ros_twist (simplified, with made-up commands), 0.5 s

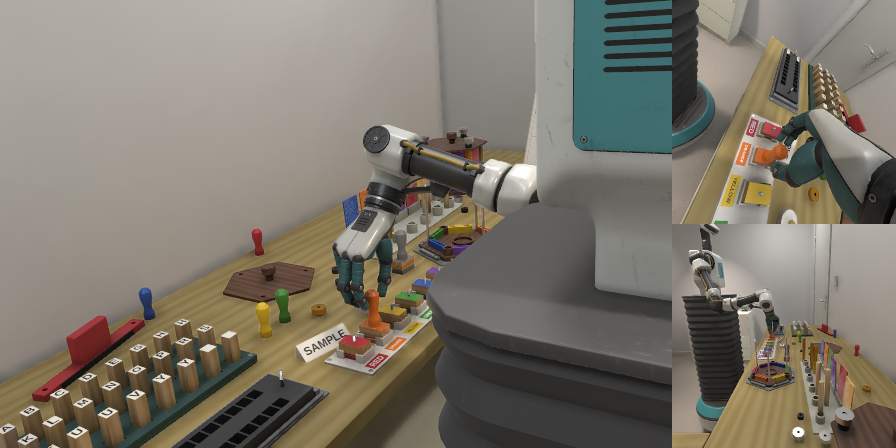R 462 -288 84, 1 -1 -100, 22 98 -1, 33, tips 15 23 124, 24 71 125, 7 71 125, -10 40 66, -22 39 59. Base. Camera -100 547 546, 56 -76 -32, -82 -56 -10

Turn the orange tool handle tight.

twist: {linear: {x: 0.000, y: 0.001, z: 0.001}, angular: {x: 0.01, y: 0.00, z: 0.81}}
gripper: {position: 0.033}
thumb: {thumb_x: 0.000, thumb_y: 0.000, thumb_z: 0.000}
index: {index_x: 0.000, index_y: 0.000, index_z: 0.000}
middle: {middle_x: 0.000, middle_y: 0.000, middle_z: 0.000}
ring: {ring_x: 0.000, ring_y: 0.000, ring_z: 0.000}
little: {little_x: 0.000, little_y: 0.000, little_z: 0.000}
cmd_vel: {linear: {x: 0.000, y: 0.000}, angular: {z: 0.000}}
